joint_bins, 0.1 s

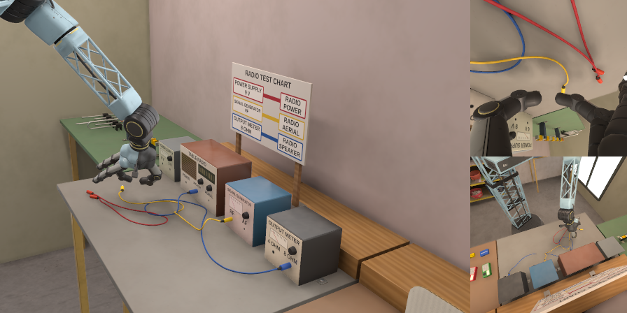R joints -21 77 -37 91 -74 -53 -20, 816 36 65, 29 37 -88, -54 83 17, 23, tips 0 -24 158, 30 124 157, 0 22 160, -30 125 157. Torso joints 745. Camera -293 -934 680, 83 44 -34, 48 -88 3

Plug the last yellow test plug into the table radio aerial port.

126 130 130 124 126 127 125 39 128 128 128 128 128 128 128 128 128 128 128 128 128
